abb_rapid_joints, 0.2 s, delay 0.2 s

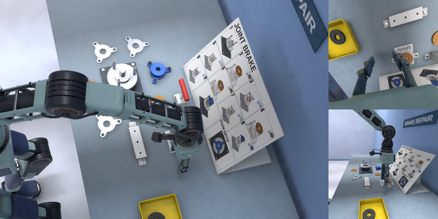R joints 24 45 12 80 -10 55 -10, 591 -165 905, 0 0 -100, 0 100 0, 65. Torso joints 353. Base. Camera 278 -641 2384, 19 39 -90, 96 -25 9
MoveAbsJ [23.7,45.3,11.5,80.5,-10.1,55.0,-10.0], vmax, fine, tool0;
g_MoveTo 64.7;
Set_torso [352.6];
Set_base [0.0,0.0,0.0];

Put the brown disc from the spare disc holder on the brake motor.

MoveAbsJ [14.8,50.5,11.3,71.7,-10.2,58.3,-2.6], vmax, fine, tool0;
